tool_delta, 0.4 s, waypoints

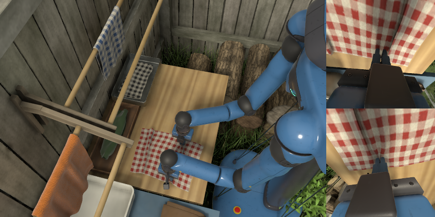R 32 1409 682, -1 100 0, -94 -1 33, 2. L -34 1409 498, 0 100 0, 94 0 -34, 8. Base. Camera 1423, -4 85 53, 100 5 0

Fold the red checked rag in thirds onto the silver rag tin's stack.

R499502501499500500499 L499498500501500499498 B500500500
